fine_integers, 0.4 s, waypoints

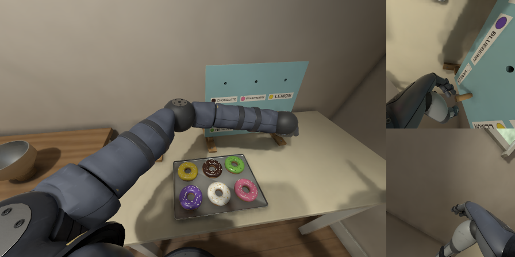R 473 -429 471, 100 2 -1, 2 -100 -3, 96, tips 15 -12 123, 21 106 124, 4 106 125, -13 107 122, -28 104 102. L 717 -135 168, 98 -18 2, 4 30 95, 25, tips 14 -24 124, 25 -63 125, 6 -65 125, -10 -42 58, -22 -41 52. Head 24 42. Camera 126 34 534, 68 30 -67, 41 -91 0
47264,-42903,47148,-22142,141,-21838,9600,1494,-1202,12307,2111,10564,12424,395,10633,12532,-1255,10668,12163,-2815,10436,10223,71654,-13547,16795,10653,12149,8478,2491,1389,-2386,12409,2466,-6283,12478,614,-6471,12496,-1007,-4165,5753,-2214,-4133,5204,4186,7347

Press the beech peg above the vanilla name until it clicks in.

47273,-42905,47133,-22147,140,-21833,9600,1492,-1200,12307,2112,10562,12425,393,10631,12533,-1256,10666,12164,-2816,10434,10224,71107,-14104,18875,10657,12143,8477,2944,1489,-2486,12409,2411,-6848,12566,624,-6891,12471,-972,-4068,6196,-2197,-4061,5760,4157,7353
